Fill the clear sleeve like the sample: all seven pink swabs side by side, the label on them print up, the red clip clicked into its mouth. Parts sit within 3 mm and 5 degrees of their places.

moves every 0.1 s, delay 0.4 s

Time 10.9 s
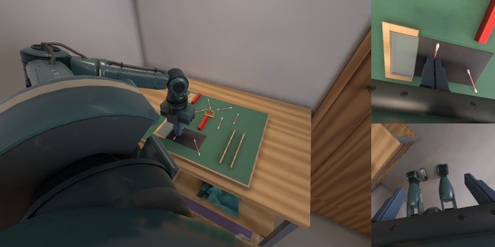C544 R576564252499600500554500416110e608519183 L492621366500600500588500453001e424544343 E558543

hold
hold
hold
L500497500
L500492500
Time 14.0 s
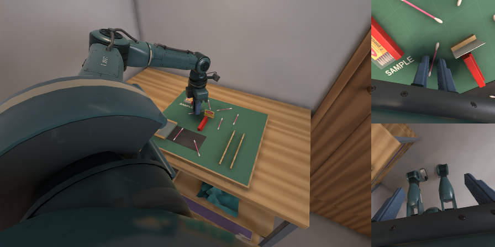C544 R576565252499600500554501416110e608519183 L510622399499600499528500404017e453541358 E558543

hold
L500500500500500500500
hold
hold
hold
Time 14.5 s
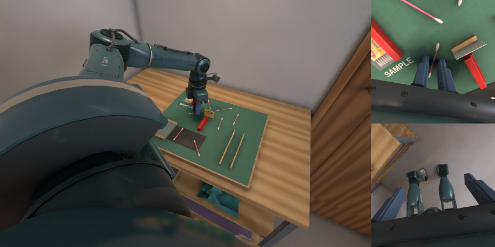C544 R576565252499600500554501416110e608519183 L510623399499600500528500404017e453541358 E558543

L500498500
L500493500
L499484498500499500500
L498475495500497500500
L493474485500489500500
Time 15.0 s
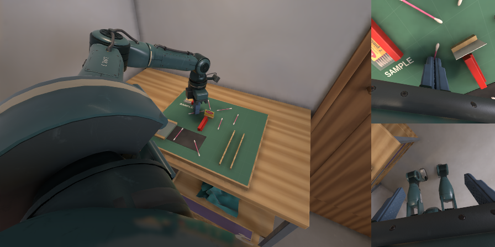C544 R576565252499600500554500416110e608519183 L510623399499600500528500404001e453541358 E558543

L487482469500479500500
L481491458500472500500
L480496453500469500500
L480500452500468500500e464510481
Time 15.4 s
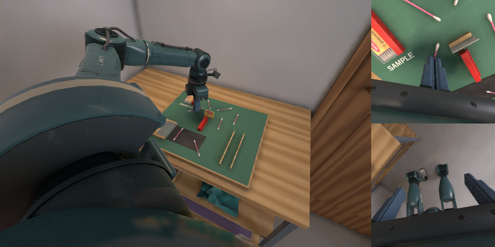C544 R576565252499600500554500416110e608519183 L509617398499600500529500404001e451540357 E558543

L480502452500467500500e467512479
L482507459499472500500e475511481
L487516470499480500500
L494522483499489500500
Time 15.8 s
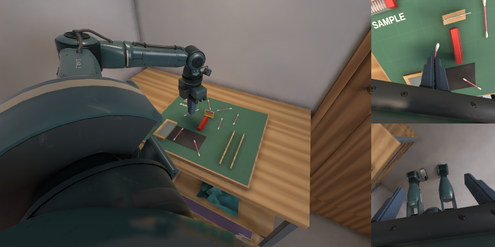C544 R576565252499600500554500416110e608520183 L502611380500600500565500424001e433542349 E558543

L497520493499495500500
L499511498
L500504500500500500500
L500501500
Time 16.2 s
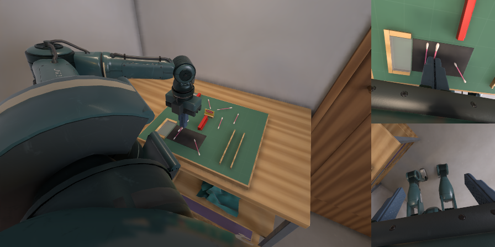C544 R576564252499600500554501416110e608519183 L496615365500600500587500451001e426544344 E558543

hold
hold
L499504501
L498507501
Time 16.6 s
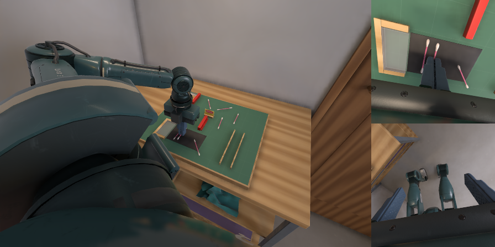C544 R576564252499600500554500416110e608519183 L495619364500600500588500453001e426544344 E558543

L495506503
L492503504
L491501504
L493500503
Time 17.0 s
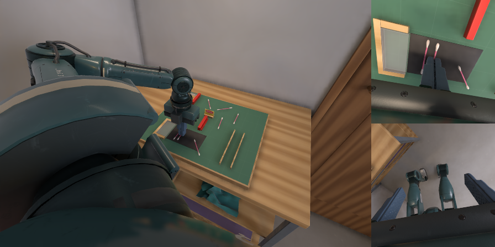C544 R576564252499600500554501416110e608519183 L495621364500600500588500453001e426544344 E558543

L496500502
L499500501
hold
hold
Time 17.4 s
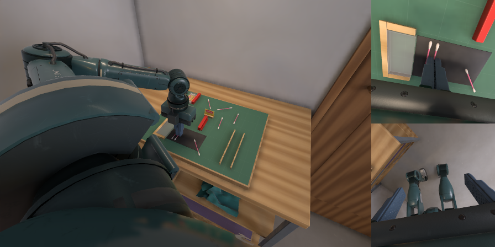C544 R576564252499600500554501416110e608519183 L492621366500600500588500453001e424544343 E558543

L500500500500500500516
hold
hold
hold
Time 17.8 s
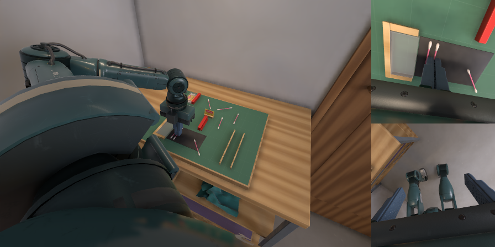C544 R576564252499600500554500416110e608519183 L491621366500600500588500453001e424544343 E558543

hold
hold
L500497500
L500493500
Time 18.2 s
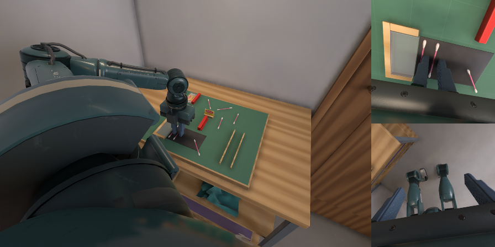C544 R576564252499600500554500416110e608519183 L491621366500600500588500453017e424544343 E558543

L502485501
L507476502
L518476506500499500500
L534485512499497500500
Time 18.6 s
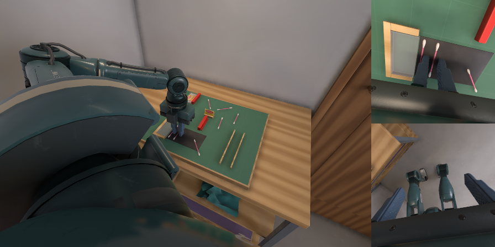C544 R576564252499600500554500416110e608519183 L491621366500600500588500453017e424544343 E558543

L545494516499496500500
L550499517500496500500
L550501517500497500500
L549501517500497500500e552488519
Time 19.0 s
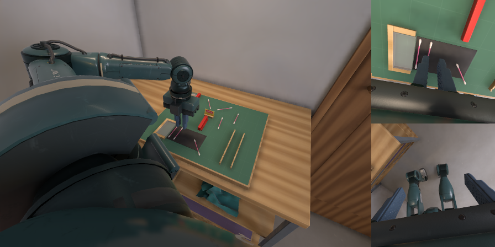C544 R576564252499600500554500416110e608519183 L499612368500600499589500455017e429543346 E558543

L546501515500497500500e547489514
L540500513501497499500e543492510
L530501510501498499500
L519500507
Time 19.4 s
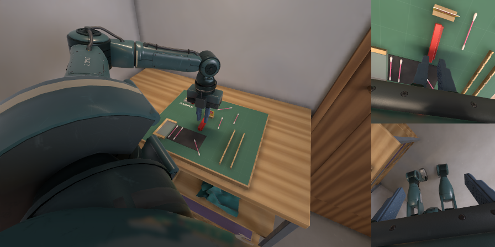C544 R576564252500600500554500416110e608519183 L519612376499600499591500459017e450539357 E558543

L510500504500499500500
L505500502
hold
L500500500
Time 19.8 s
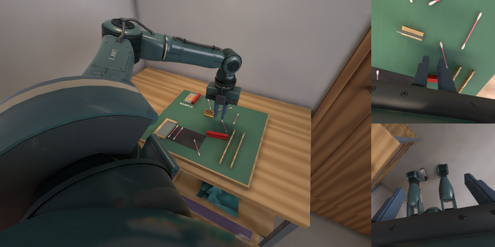C544 R576564252499600500554500416110e608519183 L531612380500600499593500462017e462536359 E558543

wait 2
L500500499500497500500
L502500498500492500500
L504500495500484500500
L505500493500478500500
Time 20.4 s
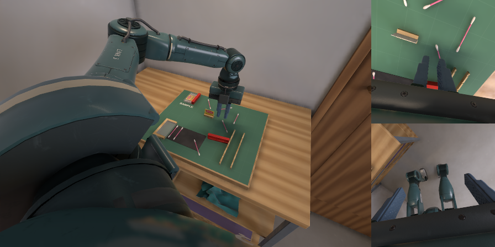C544 R576564252499600500554500416110e608519183 L534612380500600499593500463017e465536359 E558543

L506500492500475500500
L506500493500475500500
L505500495500481500500
L503500497500488500500
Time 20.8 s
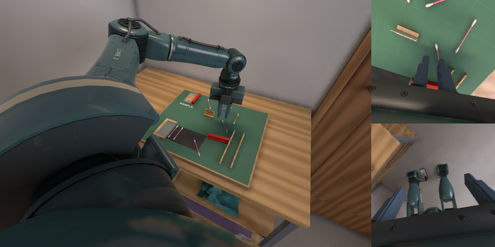C544 R576564252499600500554500416110e608519183 L534612380500600499597500474017e465536360 E558543

L501500498500494500500
hold
hold
hold
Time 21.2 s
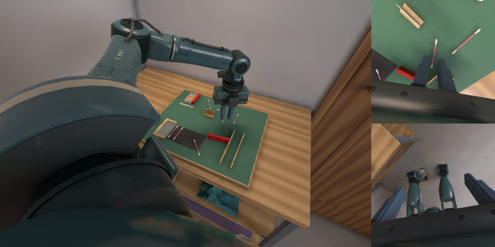C544 R576564252499600500554500416110e608519183 L537612377500600500600500507017e467537360 E558543

L500504500
L500509500
L500517500e504501500
L501522500
L501520500
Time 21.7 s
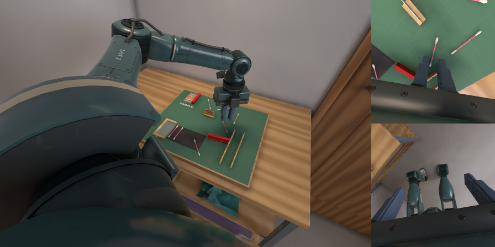C544 R576564252499600500554500416110e608519183 L537612376500600500599500512017e467537360 E558543

L500514500
L499507500
L500502500
hold
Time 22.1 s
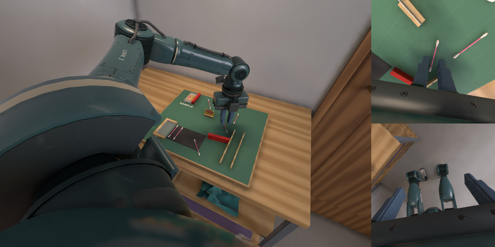C544 R576564252499600500554500416110e608519183 L537618376500600500599500512017e469537360 E558543

hold
L500500500500501500483
hold
L500500500500500500500
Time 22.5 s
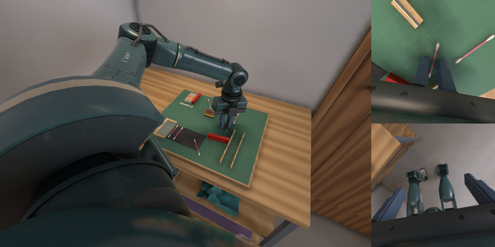C544 R576564252499600500554501416110e608519183 L537622376500600500599500512017e470539360 E558543

hold
L500497500
L500493500
L496486499500502500500
L488481497500505500500
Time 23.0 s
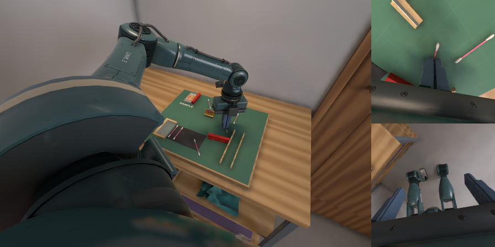C544 R576564252499600500554500416110e608519183 L537621376500600500599500511001e470539360 E558543

L475482493500510500500
L461490489500516500500
L452497487500520500500
L449500486500521500500
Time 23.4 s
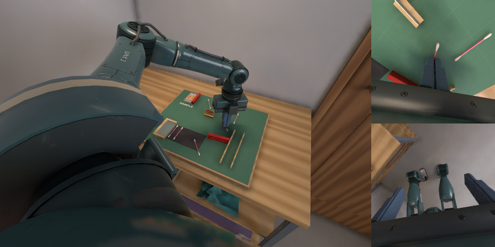C544 R576564252499600500554501416110e608519183 L536618376500600500600500510001e466537360 E558543

L450500485500521500500
L450501485500521501500
L454503487500519501500
L462508489500515501500
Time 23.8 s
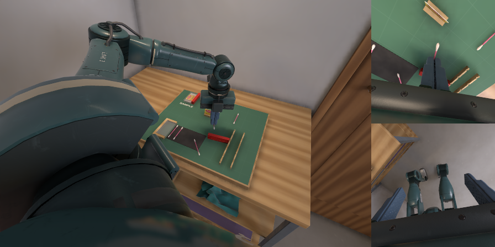C544 R576564252499600500554501416110e608519183 L519614371500600500599500486001e446539355 E558543

L475511493500510500500
L489512496
L497509499
L500505500500500501500
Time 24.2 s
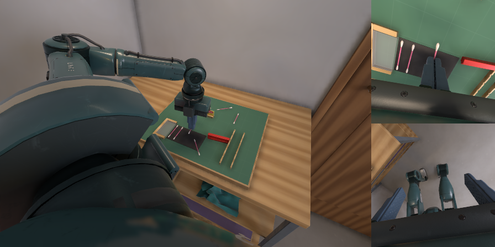C544 R576564252499600500554501416110e608519183 L500615366500600500591500459001e428543346 E558543

hold
hold
hold
L499504500
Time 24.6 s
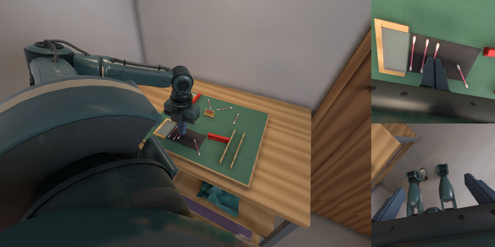C544 R576564252499600500554501416110e608519183 L495619364500600500588500453001e426543344 E558543

L498507501499500500500
L494506503
L492502504
L492500504
L494500503e495504495
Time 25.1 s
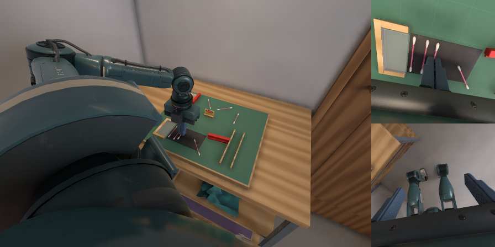C544 R576564252499600500554500416110e608519183 L495619364499600500588501453001e426543345 E558543

L496500502
hold
hold
hold
